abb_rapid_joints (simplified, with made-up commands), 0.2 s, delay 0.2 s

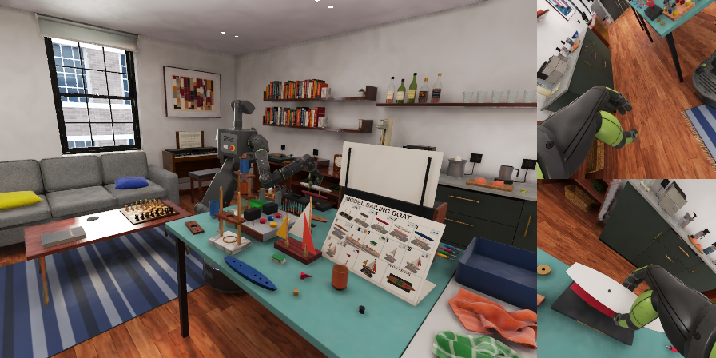R joints -33 37 71 110 69 -86 -27, 224 -610 925, 2 0 -100, 100 -9 2, 49, tips 15 12 124, 24 76 125, 6 76 125, -11 43 56, -22 41 51. L joints 76 35 -43 40 92 -100 -81, 587 299 1029, 1 -1 -100, -11 99 -1, 37, tips 15 -21 124, 24 -72 126, 7 -73 125, -10 -40 66, -21 -39 60. Torso joints 443. Base. Camera -1296 -1570 1404, 71 66 -24, 68 -73 3
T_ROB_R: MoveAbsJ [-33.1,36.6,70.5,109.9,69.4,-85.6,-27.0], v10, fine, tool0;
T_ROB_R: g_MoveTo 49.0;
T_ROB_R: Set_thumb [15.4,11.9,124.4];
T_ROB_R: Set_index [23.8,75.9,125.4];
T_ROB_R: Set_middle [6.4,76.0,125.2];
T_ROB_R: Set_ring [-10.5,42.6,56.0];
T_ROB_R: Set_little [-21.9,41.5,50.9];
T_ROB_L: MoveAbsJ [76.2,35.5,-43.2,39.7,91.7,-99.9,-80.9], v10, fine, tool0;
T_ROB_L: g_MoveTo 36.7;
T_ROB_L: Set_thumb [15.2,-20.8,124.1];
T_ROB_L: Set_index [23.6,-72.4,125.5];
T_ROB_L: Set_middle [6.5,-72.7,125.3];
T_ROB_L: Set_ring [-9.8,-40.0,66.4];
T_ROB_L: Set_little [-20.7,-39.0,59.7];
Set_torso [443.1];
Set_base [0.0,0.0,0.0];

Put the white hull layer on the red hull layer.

T_ROB_R: MoveAbsJ [-32.5,33.3,66.8,107.5,67.2,-81.2,-31.0], v150, fine, tool0;
T_ROB_R: g_MoveTo 34.0;
T_ROB_R: Set_thumb [15.3,25.6,122.4];
T_ROB_R: Set_index [23.1,69.7,124.4];
T_ROB_R: Set_middle [6.1,68.4,123.5];
T_ROB_R: Set_ring [-10.8,42.8,55.7];
T_ROB_R: Set_little [-21.5,41.5,50.8];
T_ROB_L: MoveAbsJ [76.2,35.5,-43.2,39.8,91.7,-99.9,-80.9], v10, fine, tool0;
T_ROB_L: g_MoveTo 36.6;
T_ROB_L: Set_thumb [15.1,-20.9,124.1];
T_ROB_L: Set_index [23.5,-72.1,125.8];
T_ROB_L: Set_middle [6.6,-72.6,125.2];
T_ROB_L: Set_ring [-10.0,-40.8,66.0];
T_ROB_L: Set_little [-21.3,-39.1,59.1];
